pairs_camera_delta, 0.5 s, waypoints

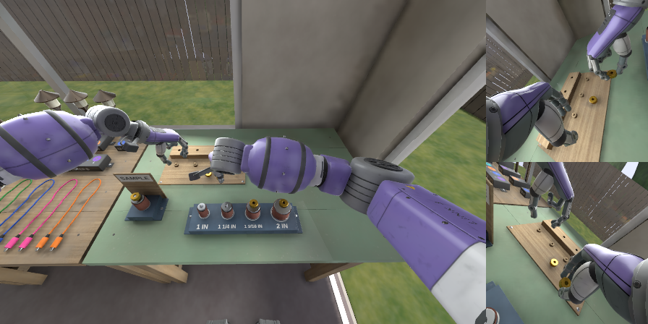R -81 48 559, 0 66 75, -33 -70 63, 18, tips 15 30 124, 24 62 125, 6 63 125, -10 43 56. L -238 -15 575, 0 67 74, -69 53 -48, 41, tips 15 -19 124, 23 -75 125, 6 -74 125, -10 -40 66. Base. Head 0 48. Camera 528, 0 -67 -74

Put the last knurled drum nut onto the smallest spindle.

R: position x=+19 y=+25 z=-74 rotation rx=-0.4 ry=-8.1 rz=-9.6 grip=-15 thumb thumb_x=+1 thumb_y=+13 thumb_z=-3 index index_x=-1 index_y=-6 index_z=-2 middle middle_x=+0 middle_y=-7 middle_z=-3 ring ring_x=+0 ring_y=+0 ring_z=+0 | L: position x=+61 y=+24 z=+28 rotation rx=+0.4 ry=+2.6 rz=+2.9 grip=-11 thumb thumb_x=+0 thumb_y=-4 thumb_z=+0 index index_x=+0 index_y=+5 index_z=+0 middle middle_x=+0 middle_y=+4 middle_z=+0 ring ring_x=+0 ring_y=+0 ring_z=+0 | base forward=+0 left=+0 turn_left=+0.0
